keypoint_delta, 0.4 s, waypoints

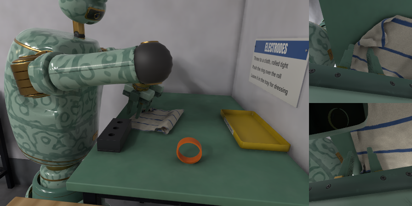R -78 288 775, -24 95 20, 90 30 -32, 31. L -43 290 861, -30 95 0, 91 28 -32, 30. Base. Camera 1184, 1 30 95, 100 -3 0

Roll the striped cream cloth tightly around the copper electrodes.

R534456488505510498557504479 L534456488557504480506511498 B500500500
